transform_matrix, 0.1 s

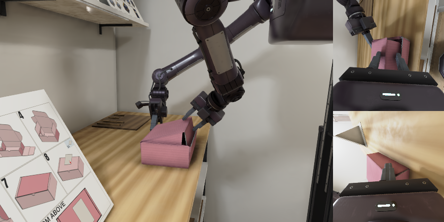R 525 -138 861, -2 84 -54, -3 -54 -84, 0. L 376 -91 905, 60 -44 -66, -72 5 -69, 44. Base. Camera 339 826 1137, 13 -97 -20, -99 -14 2
right matrix: 0.999 -0.032 -0.015 0.525 -0.005 -0.544 0.839 -0.138 -0.035 -0.839 -0.543 0.861; gripper: 0.000
left matrix: -0.340 -0.721 0.604 0.376 -0.894 0.049 -0.444 -0.091 0.291 -0.691 -0.662 0.905; gripper: 0.044
base: 0.000 0.000 0.000

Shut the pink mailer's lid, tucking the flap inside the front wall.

right matrix: 0.999 -0.032 -0.016 0.525 -0.004 -0.544 0.839 -0.138 -0.036 -0.838 -0.544 0.861
left matrix: -0.306 -0.779 0.548 0.376 -0.901 0.051 -0.431 -0.093 0.308 -0.625 -0.717 0.905; gripper: 0.050
